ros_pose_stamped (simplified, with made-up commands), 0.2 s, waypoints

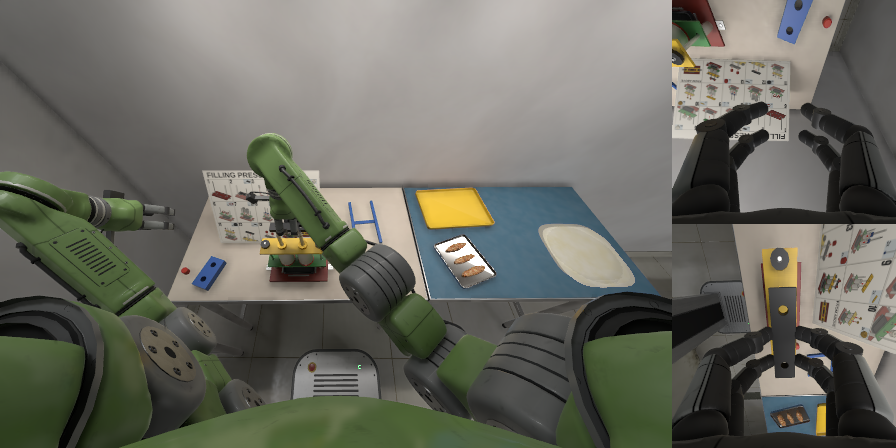R 464 126 1131, 1 0 -100, 100 0 1, 20, tips 19 -18 146, 18 18 146, -18 18 145, -18 -18 145. L 443 462 1194, 50 -1 -87, 0 100 -1, 36, tips 18 26 146, 18 -26 146, -18 -26 146, -18 26 147. Base. Camera 104 3 1671, 56 -1 -83, -1 -100 0
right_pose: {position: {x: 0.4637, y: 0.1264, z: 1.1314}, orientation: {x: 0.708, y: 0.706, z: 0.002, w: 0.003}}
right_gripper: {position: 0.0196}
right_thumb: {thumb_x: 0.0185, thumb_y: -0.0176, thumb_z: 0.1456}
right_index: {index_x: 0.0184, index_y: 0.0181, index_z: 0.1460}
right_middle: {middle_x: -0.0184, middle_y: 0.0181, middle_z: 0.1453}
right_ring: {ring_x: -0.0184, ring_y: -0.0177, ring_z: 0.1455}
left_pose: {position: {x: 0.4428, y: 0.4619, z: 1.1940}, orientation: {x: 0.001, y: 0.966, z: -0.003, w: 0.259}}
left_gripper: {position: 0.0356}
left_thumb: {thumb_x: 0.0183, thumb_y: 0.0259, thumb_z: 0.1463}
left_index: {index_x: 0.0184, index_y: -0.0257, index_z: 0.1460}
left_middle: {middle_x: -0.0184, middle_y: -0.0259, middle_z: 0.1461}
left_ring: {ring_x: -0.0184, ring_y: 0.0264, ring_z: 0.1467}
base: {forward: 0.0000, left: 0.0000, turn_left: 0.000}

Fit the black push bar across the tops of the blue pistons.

right_pose: {position: {x: 0.4602, y: 0.1316, z: 1.1284}, orientation: {x: 0.706, y: 0.709, z: 0.001, w: 0.003}}
right_gripper: {position: 0.0054}
right_thumb: {thumb_x: 0.0185, thumb_y: 0.0031, thumb_z: 0.1355}
right_index: {index_x: 0.0184, index_y: -0.0121, index_z: 0.1308}
right_middle: {middle_x: -0.0184, middle_y: -0.0109, middle_z: 0.1312}
right_ring: {ring_x: -0.0184, ring_y: 0.0112, ring_z: 0.1314}
left_pose: {position: {x: 0.4436, y: 0.4612, z: 1.1941}, orientation: {x: -0.002, y: 0.966, z: -0.001, w: 0.257}}
left_gripper: {position: 0.0360}
left_thumb: {thumb_x: 0.0183, thumb_y: 0.0259, thumb_z: 0.1464}
left_index: {index_x: 0.0184, index_y: -0.0260, index_z: 0.1461}
left_middle: {middle_x: -0.0184, middle_y: -0.0257, middle_z: 0.1466}
left_ring: {ring_x: -0.0184, ring_y: 0.0264, ring_z: 0.1466}
base: {forward: -0.0004, left: 0.0000, turn_left: 0.000}
